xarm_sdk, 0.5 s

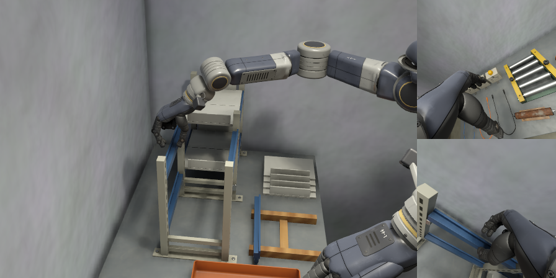R 696 -306 1133, 2 0 -100, 99 -15 2, 30, tips 14 24 124, 23 69 125, 6 69 125, -10 40 66, -22 39 59. L 435 402 1309, 0 0 -100, -100 0 0, 96, tips 15 12 123, 21 -106 124, 4 -106 125, -13 -107 122, -28 -104 102. Base. Camera 636 831 1812, -3 -86 -51, -100 3 1
right.set_servo_cartesian([696.0, -305.7, 1133.4, 178.8, 0.0, 81.5])
right.set_gripper_position(264)
right.move_thumb(14.4, 24.3, 124.3)
right.move_index(23.4, 69.4, 125.4)
right.move_middle(6.2, 68.9, 125.3)
right.move_ring(-9.9, 39.9, 65.8)
right.move_little(-21.7, 39.3, 59.2)
left.set_servo_cartesian([434.6, 401.7, 1308.8, 179.8, -0.1, -90.0])
left.set_gripper_position(850)
left.move_thumb(15.1, 12.0, 123.1)
left.move_index(21.1, -105.7, 124.2)
left.move_middle(4.0, -106.2, 125.3)
left.move_ring(-12.5, -106.9, 121.5)
left.move_little(-28.1, -104.4, 102.2)
base.move(0.0, 0.0, 0.0)

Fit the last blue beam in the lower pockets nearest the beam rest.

right.set_servo_cartesian([637.0, -290.3, 1172.1, 178.2, -0.2, 81.5])
right.set_gripper_position(268)
right.move_thumb(14.5, 24.0, 124.2)
right.move_index(23.4, 69.7, 125.4)
right.move_middle(6.1, 69.1, 125.3)
right.move_ring(-9.9, 39.9, 65.4)
right.move_little(-21.5, 39.3, 59.3)
left.set_servo_cartesian([434.3, 401.9, 1308.7, 179.9, -0.1, -90.0])
